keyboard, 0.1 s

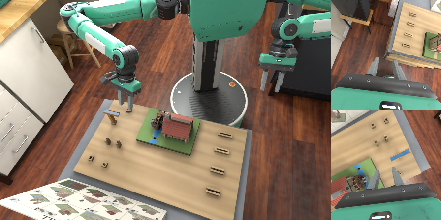R -227 701 524, -20 94 -29, -82 0 57, 36. L 333 662 533, -13 85 -52, -97 0 23, 40. Camera 848, -8 82 57, 100 9 0

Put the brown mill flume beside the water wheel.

R> a9 r1 s1 e7
